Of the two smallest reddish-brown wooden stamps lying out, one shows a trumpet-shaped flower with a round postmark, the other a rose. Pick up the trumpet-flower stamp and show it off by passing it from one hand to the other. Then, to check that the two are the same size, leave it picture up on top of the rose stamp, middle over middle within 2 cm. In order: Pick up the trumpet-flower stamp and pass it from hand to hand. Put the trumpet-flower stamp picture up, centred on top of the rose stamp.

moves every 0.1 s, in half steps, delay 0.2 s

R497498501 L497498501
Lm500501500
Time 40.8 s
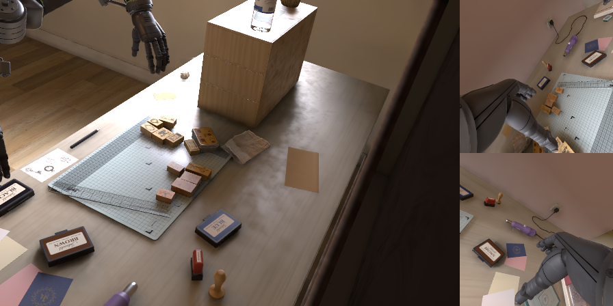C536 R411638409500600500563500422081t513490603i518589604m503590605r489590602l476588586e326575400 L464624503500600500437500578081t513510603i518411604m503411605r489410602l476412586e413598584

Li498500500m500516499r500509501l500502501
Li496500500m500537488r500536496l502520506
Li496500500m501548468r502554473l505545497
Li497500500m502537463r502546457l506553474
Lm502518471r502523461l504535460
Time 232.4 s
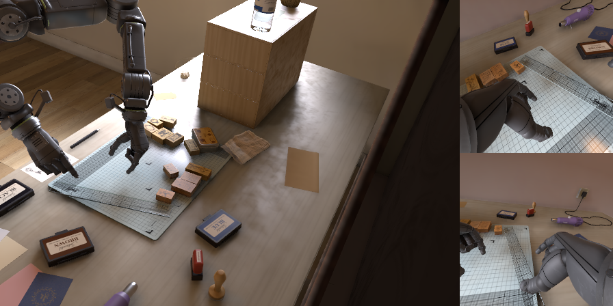C536 R429675454541586530559500419037t513505605i513574606m505537563r492534555l482533550e346634404 L453686478450585485424466555037t512495604i512426606m505463563r492466556l482467551e436611564

L431498478
L441498480
L455498484
L467494490
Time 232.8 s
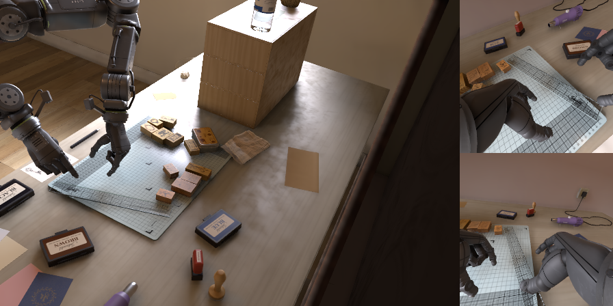C536 R429675454541586530559500419037t513505605i513574606m505537563r492534555l482533550e346634404 L442686473450585485424466555037t512495604i512426606m505463563r492466556l482467551e437615564

L480478491
R499498502 L493456490
R509502510 L510428478496502498500
R521506522 L527406464492506499500
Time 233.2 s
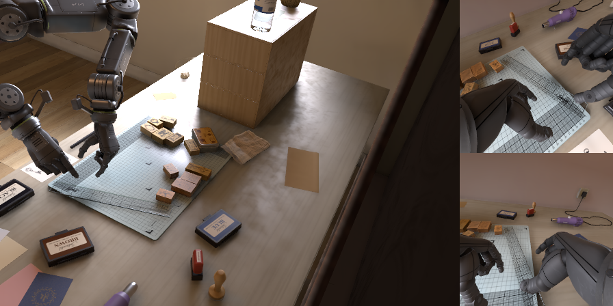C536 R429675454541586530559500419037t513505605i513574606m505537563r492534555l482533550e346634404 L436685471450585484424466555037t512495604i512426606m505463563r492466556l482467551e437618564

R538516539e531516542 L541400448488508497500
R550526551499498497500e541522560 L550402437486510498500e514594458
R550536551 L551414435486510498500
R542540543 L547424440487508499500e520574435
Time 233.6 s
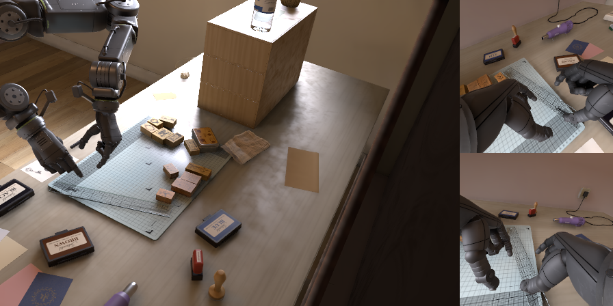C536 R432676457541586530559501419037t513505605i513574606m505537563r492534555l482533550e348635407 L439673466451585483425468558037t512495604i512426606m505463563r492466556l482467551e437620563

R528538530 L535440452490508498500e519538447
R516532518 L523454464e516514459
R507520510 L512470479e511502476
L505484489496500498500e505496489
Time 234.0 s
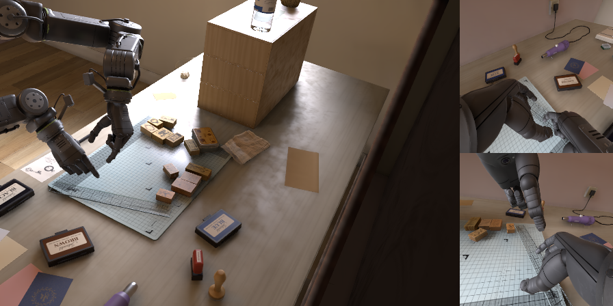C536 R439682464541586530559500419037t513505605i513574606m505537563r492534555l482533550e354638416 L448661457450584480428473563037t512495604i512426606m505463563r492466556l482467551e440633554

hold
hold
R497500501
L497498501
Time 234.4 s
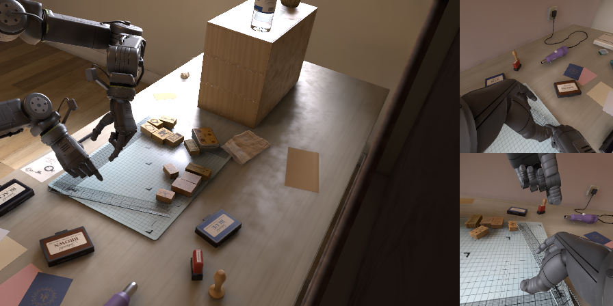C536 R440685465542586530559500419037t513505605i513574606m505537563r492534555l482533550e354640417 L449657454451584479428474565037t512495604i512426606m505463563r492466556l482467551e442633552

R496498500 L499498502
R489486495 L511500514
R482474487 L526504529503498499500
R467462472 L547510552506498501500
R454456460 L563516570508496501500
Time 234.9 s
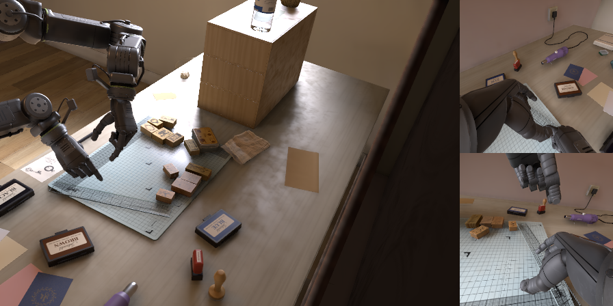C536 R440684465542586530559500419037t513505605i513574606m505537563r492534555l482533550e354639417 L450657455451584478428475565037t512495604i512426606m505463563r492466556l482467551e441632552

R449458453 L576522580508496501500
R450464456 L581528584506494501500
R458472462 L582534587506494501500
R468480473 L580540586507494499500
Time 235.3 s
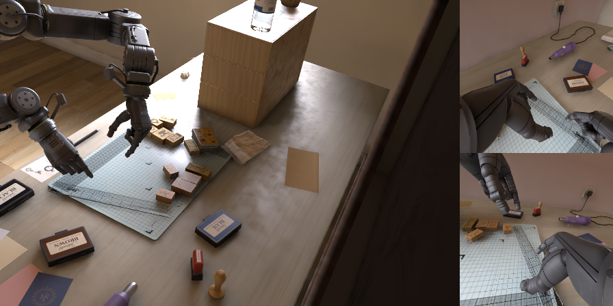C536 R435679460542586530559500419037t513505605i513574606m505537563r492534555l482533550e350636410 L459660464450585480427472563037t512495604i512426606m505463563r492466556l482467551e439625559

R479486484 L577550583509494500500
L572558578509494500500
R495496496 L562564567509494500500
L550564555
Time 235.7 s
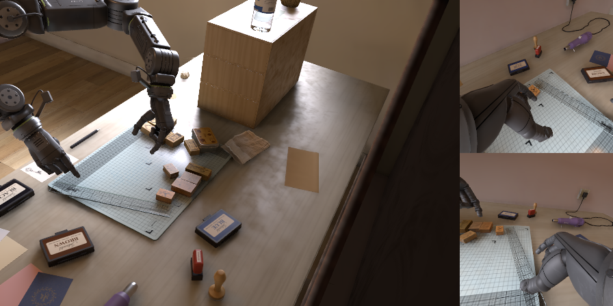C536 R429675455542585530559500419037t513505605i513574606m505537563r492534555l482533550e346634404 L471666477450585482426469560037t512495604i512426606m505463563r492466556l482467551e437616564

L533556539506496501500
L520544524504498500500
hold
L501514507
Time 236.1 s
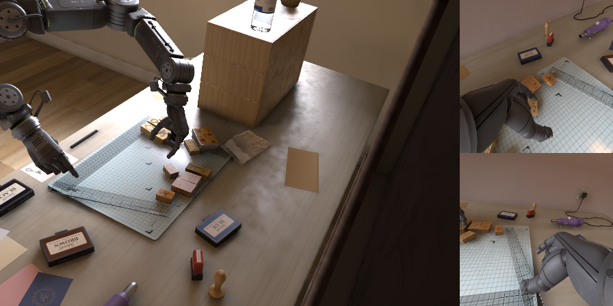C536 R429675454542586530559500419037t513505605i513574606m505537563r492534555l482533550e346634404 L480676486450585483425467556037t512495604i512426606m505463563r492466556l482467551e437617564

hold
hold
hold
hold
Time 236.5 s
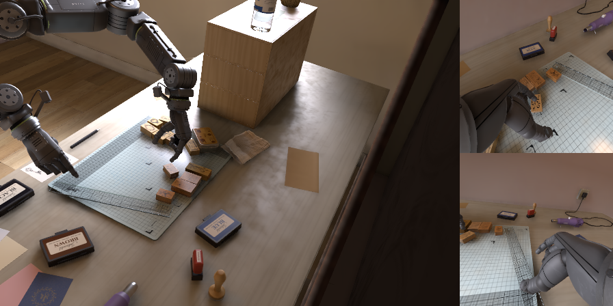C536 R429675454542586530559500419037t513505605i513574606m505537563r492534555l482533550e346634404 L482680488450585484424466556037t512495604i512426606m505463563r492466556l482467551e437618563

L498506499
L498516499
L496524500
L497526501
L496524500
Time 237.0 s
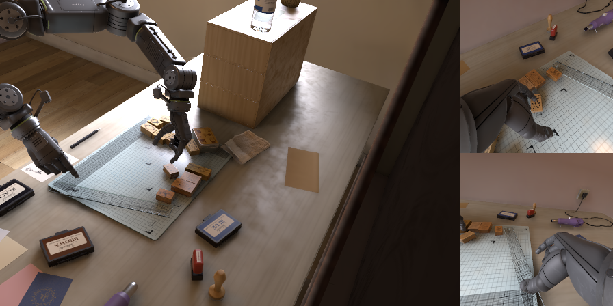C536 R429675454542586530559500419037t513505605i513574606m505537563r492534555l482533550e346634404 L482681488450585484424466556037t512495604i512426606m505463563r492466556l482467551e437619563

L497520501
hold
L496506500
L488502497
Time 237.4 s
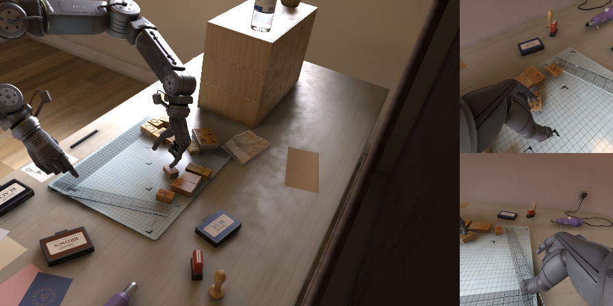C536 R429675454542586530559500419037t513505605i513574606m505537563r492534555l482533550e346634404 L482685488450585484424466556037t512495604i512427606m505463563r492466556l482467551e437621563

L478502495i500499499
L465502491
L452502485
L438502481i501499500
